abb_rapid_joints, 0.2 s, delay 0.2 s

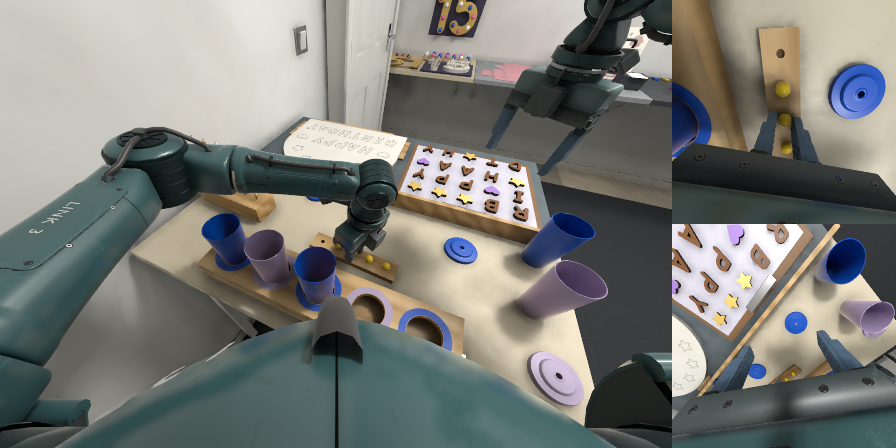R joints 126 55 -114 91 -70 96 -87, 472 -328 1084, 1 0 -100, -87 -50 0, 88. L joints 86 5 -98 94 81 -87 136, 401 -40 877, 9 9 -99, 72 -70 0, 21. Torso joints 374. Base. Head 0 48. Camera 108 0 1300, 67 0 -74, 0 -100 0
T_ROB_R: MoveAbsJ [125.9,55.2,-114.0,91.4,-70.5,95.7,-87.1], vmax, fine, tool0;
T_ROB_R: g_MoveTo 88.2;
T_ROB_L: MoveAbsJ [86.4,5.2,-97.9,94.2,80.7,-87.2,135.8], vmax, fine, tool0;
T_ROB_L: g_MoveTo 21.3;
Set_torso [373.6];
Set_base [0.0,0.0,0.0];
Set_head [0.1,48.1];

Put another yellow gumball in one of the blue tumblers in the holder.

T_ROB_L: MoveAbsJ [87.1,5.3,-97.2,94.5,81.4,-87.9,135.8], vmax, fine, tool0;
T_ROB_L: g_MoveTo 15.2;
Set_base [0.0,-0.1,0.0];
Set_head [0.2,48.0];
